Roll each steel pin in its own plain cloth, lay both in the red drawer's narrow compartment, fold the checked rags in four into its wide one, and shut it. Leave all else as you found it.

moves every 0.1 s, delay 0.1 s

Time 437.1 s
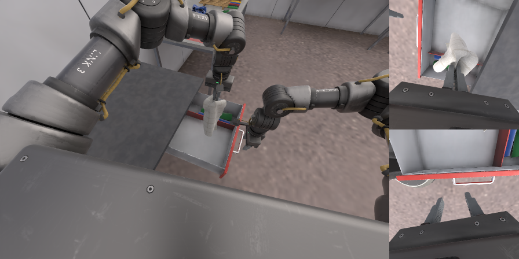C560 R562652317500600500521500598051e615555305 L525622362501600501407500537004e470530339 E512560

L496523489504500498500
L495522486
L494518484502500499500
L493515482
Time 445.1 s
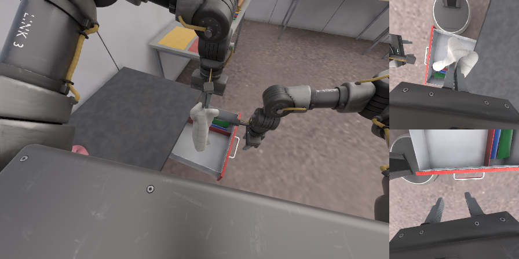C560 R562652317499600500521500598051e615556304 L509599333495599487407501537004e453510337 E512560

B500500523
L498500500 B500500531
R498500501 B500500539
B500500546
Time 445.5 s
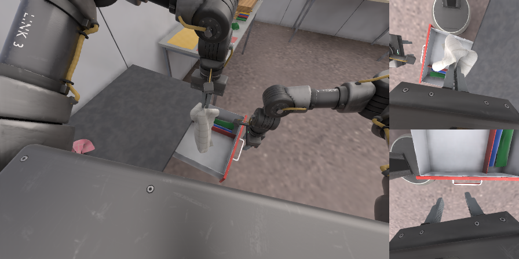C560 R562652317499600500521500598051e615556304 L509599333495599487407501537004e453510337 E512560

L499499500 B500500553
R499499500 B500500559
B500500566
L498500500 B500500571
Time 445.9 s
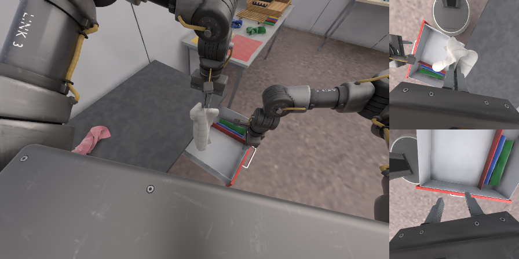C560 R562652317499600500521500598051e614556305 L509599333495599487407500537004e453509337 E512560

B500500575
B500500578
B500500581
B500500584
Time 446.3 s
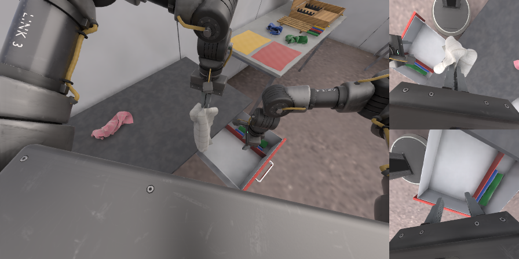C560 R562652317500600500521500598051e615556304 L509599333495599487407501537004e453509337 E512560

B500500586
R499500500 B500500586
B500500584
B500500585
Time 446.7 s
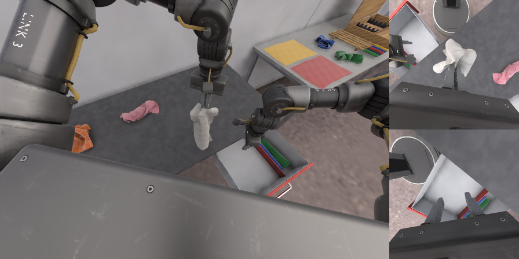C560 R562652317500600500521500598051e615556304 L509599333495599487407501537004e453510337 E512560

B500500582
B500500580
B500500574
B500500570
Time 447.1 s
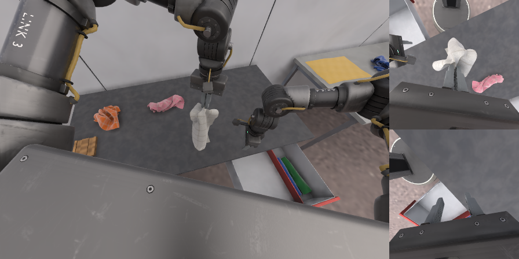C560 R562652317500600500521500598051e615556305 L509599333496599487407501537004e453510337 E512560

B500500565
B500500559
B500500552
R501499499 B500500547
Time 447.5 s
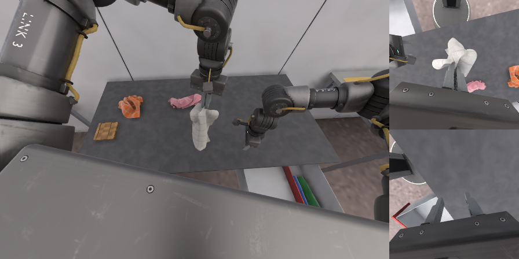C560 R562652317500600500521500598051e615556305 L509599333496599487407501537004e453510337 E512560

B500500538
R501500499 L501500499 B500500530
L502500499 B500500522
B500500514
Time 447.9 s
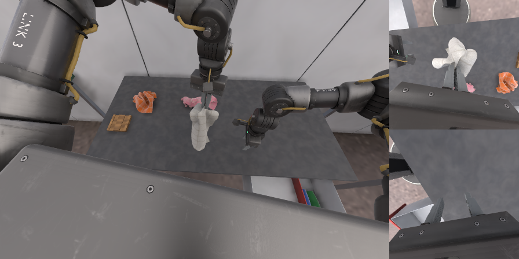C560 R562652317500600500521500598051e615556304 L509599332496599487407501537004e454510337 E512560

R501500499 L502499500 B500500506
hold
hold
hold
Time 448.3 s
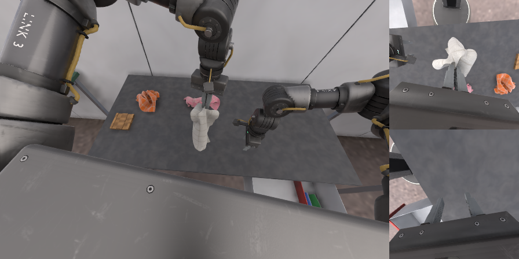C560 R562652317500600500521500598051e615556305 L509599333495599487407501537004e454509337 E512560

hold
hold
hold
hold
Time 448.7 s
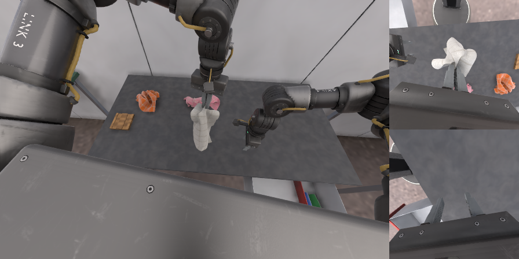C560 R562652317500600500521500598051e615556304 L510599333495599487407501537004e454509337 E512560

hold
hold
hold
hold
